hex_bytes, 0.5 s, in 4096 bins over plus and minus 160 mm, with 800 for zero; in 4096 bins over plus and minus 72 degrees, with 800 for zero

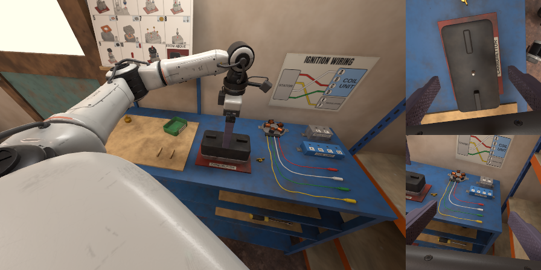R 398 141 -22, 14 50 86, 99 -5 -13, 128. L 93 356 399, 0 100 0, -19 0 -98, 122. Base. Head 42 43. Camera 499, 0 68 73, 100 0 0

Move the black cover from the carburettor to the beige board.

80080080080080080000080180396F8008008000B4800800800800800
